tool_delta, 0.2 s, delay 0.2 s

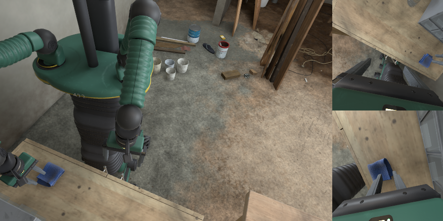R -453 898 370, 10 98 19, -47 21 -86, 36. L -101 744 381, -14 99 1, -99 -14 9, 110. Base. Camera 1807, 6 77 64, 100 -7 0

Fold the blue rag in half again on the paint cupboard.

R500502510500500500500 L500500500 B500500500
